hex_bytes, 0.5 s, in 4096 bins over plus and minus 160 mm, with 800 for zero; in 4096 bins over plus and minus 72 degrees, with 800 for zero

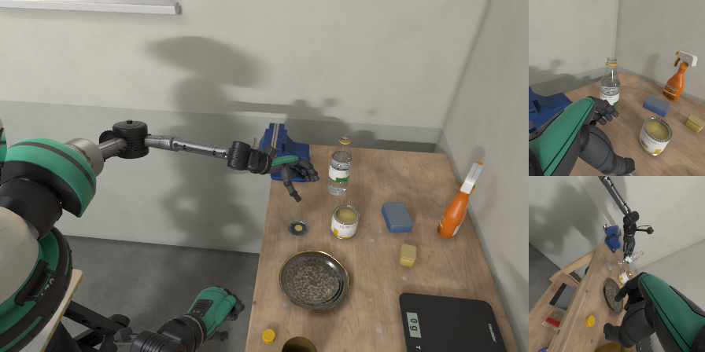R -75 733 383, 38 91 16, 20 -25 95, 26, tips 15 18 124, 15 75 126, 7 44 74, -10 40 66, -21 39 59. L 117 765 797, 59 73 -35, -59 9 -80, 75, tips 15 -2 125, 21 -92 125, 4 -93 126, -12 -91 122, -28 -93 108. Camera 888, 0 67 74, 100 0 0

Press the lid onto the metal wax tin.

800801800800800800B9E8008008008008008008008008008008008008008008006E2A42A156EF64B8A362A8017E78058008178047F583C800800800800800800800
